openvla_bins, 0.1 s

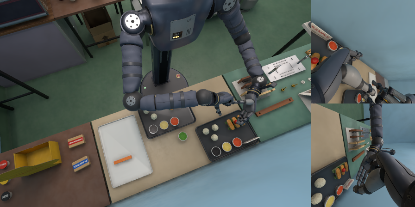R 364 21 849, 49 65 59, 67 -71 22, 47, tips 15 4 125, 15 89 126, 6 43 74, -10 40 66, -22 39 59. L 432 47 840, -92 35 -20, -34 -94 -7, 96, tips 15 12 123, 21 -106 124, 4 -106 125, -13 -107 122, -28 -104 102. Base. Camera 1041, -1 -31 -95

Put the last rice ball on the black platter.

done
